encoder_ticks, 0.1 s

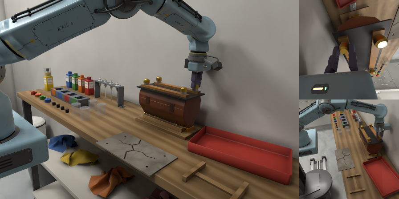R joints 37 56 32 59 -51 85 -123, 666 -264 188, 0 1 -100, -100 1 0, 24. Torso joints 541. Base. Camera -27 -654 350, 72 63 -28, 67 -74 5
2473,2686,2408,2722,1464,3011,649,24,541,0,0,2048

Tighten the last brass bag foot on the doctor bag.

2451,2671,2359,2733,1516,2988,930,0,541,0,0,2048
